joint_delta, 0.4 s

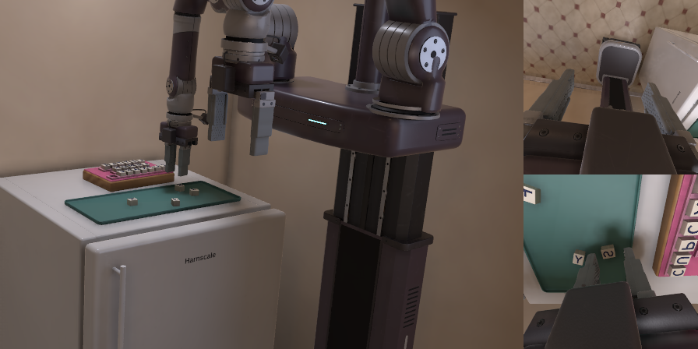R joints 96 65 5 106 -1 3 -106, 24 -549 64, 0 -1 -100, 21 -98 1, 36. L joints -9 13 16 114 0 37 9, 390 134 321, 0 0 -100, 0 -100 0, 94. Torso joints 892. Base. Camera 1075 960 554, -65 -72 -26, -76 65 8

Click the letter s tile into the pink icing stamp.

R513502502505505491477500 L500500500500500499500500 B500500500
